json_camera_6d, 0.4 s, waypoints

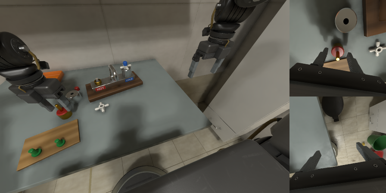R 250 -105 417, 0 70 71, 95 -22 22, 110. L -326 43 368, 0 70 72, 100 -2 2, 58. Base. Head -18 45. Camera 342, 0 -70 -71
{"right": {"position": [0.250, -0.105, 0.417], "rotation": [-0.307, -0.679, 0.667, 0.952, -0.219, 0.215], "gripper": 0.110}, "left": {"position": [-0.326, 0.043, 0.368], "rotation": [-0.027, -0.717, 0.696, 1.000, -0.022, 0.016], "gripper": 0.058}, "base": [0.000, 0.000, 0.000], "head": [-0.313, 0.794]}

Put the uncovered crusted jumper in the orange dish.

{"right": {"position": [0.251, -0.105, 0.417], "rotation": [-0.307, -0.679, 0.667, 0.952, -0.219, 0.215], "gripper": 0.110}, "left": {"position": [-0.305, -0.026, 0.343], "rotation": [0.119, -0.713, 0.691, 0.993, 0.082, -0.087], "gripper": 0.058}, "base": [0.000, 0.000, 0.000], "head": [-0.313, 0.794]}
